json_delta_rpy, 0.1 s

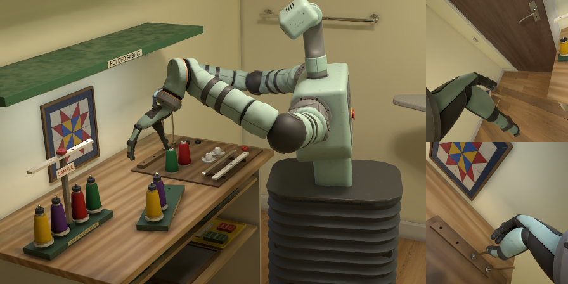R 658 -391 194, 0 1 -100, 96 -26 -1, 15, tips 13 26 104, 18 53 105, 3 53 105. L 409 522 394, 0 0 -100, -71 -71 0, 81, tips 13 10 103, 18 -89 104, 3 -90 105. Base. Camera -64 1917 948, 21 -92 -34, -98 -21 -3

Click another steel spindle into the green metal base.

{"right": {"position": {"x": 2.4, "y": -9.4, "z": -6.0}, "rotation": {"roll": 0.0, "pitch": -0.1, "yaw": -0.6}}, "left": {"position": {"x": 0.1, "y": -0.4, "z": 0.1}}}
